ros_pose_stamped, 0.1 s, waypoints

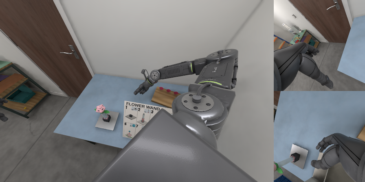R 401 -327 213, 12 90 -41, 42 -42 -80, 32, tips 13 17 105, 20 62 105, 5 62 105, -8 34 56, -18 33 50. L 575 196 425, 0 0 -100, -100 0 0, 81, tips 13 10 103, 18 -89 104, 3 -90 105, -11 -90 102, -24 -88 86. Base. Head -44 51. Camera 108 -54 741, 44 -44 -78, -70 -72 0
right_pose: {position: {x: 0.4007, y: -0.3268, z: 0.2131}, orientation: {x: -0.827, y: -0.151, z: -0.165, w: 0.516}}
right_gripper: {position: 0.0323}
right_thumb: {thumb_x: 0.0127, thumb_y: 0.0168, thumb_z: 0.1047}
right_index: {index_x: 0.0199, index_y: 0.0618, index_z: 0.1051}
right_middle: {middle_x: 0.0053, middle_y: 0.0617, middle_z: 0.1052}
right_ring: {ring_x: -0.0083, ring_y: 0.0336, ring_z: 0.0561}
right_little: {little_x: -0.0181, little_y: 0.0325, little_z: 0.0505}
left_pose: {position: {x: 0.5747, y: 0.1965, z: 0.4253}, orientation: {x: 0.707, y: -0.707, z: -0.001, w: 0.001}}
left_gripper: {position: 0.0806}
left_thumb: {thumb_x: 0.0127, thumb_y: 0.0104, thumb_z: 0.1033}
left_index: {index_x: 0.0177, index_y: -0.0891, index_z: 0.1042}
left_middle: {middle_x: 0.0034, middle_y: -0.0896, middle_z: 0.1052}
left_ring: {ring_x: -0.0105, ring_y: -0.0901, ring_z: 0.1021}
left_little: {little_x: -0.0237, little_y: -0.0879, little_z: 0.0857}
base: {forward: 0.0000, left: 0.0000, turn_left: 0.000}
head: {pan: -0.774, tilt: 0.897}

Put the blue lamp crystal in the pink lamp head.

right_pose: {position: {x: 0.3497, y: -0.4068, z: 0.1969}, orientation: {x: -0.829, y: 0.057, z: -0.222, w: 0.510}}
right_gripper: {position: 0.0311}
right_thumb: {thumb_x: 0.0131, thumb_y: 0.0172, thumb_z: 0.1040}
right_index: {index_x: 0.0199, index_y: 0.0620, index_z: 0.1051}
right_middle: {middle_x: 0.0053, middle_y: 0.0617, middle_z: 0.1045}
right_ring: {ring_x: -0.0084, ring_y: 0.0340, ring_z: 0.0543}
right_little: {little_x: -0.0180, little_y: 0.0330, little_z: 0.0501}
left_pose: {position: {x: 0.5748, y: 0.1966, z: 0.4252}, orientation: {x: 0.707, y: -0.707, z: -0.001, w: 0.000}}
base: {forward: 0.0001, left: -0.0003, turn_left: 0.000}
head: {pan: -0.770, tilt: 0.897}
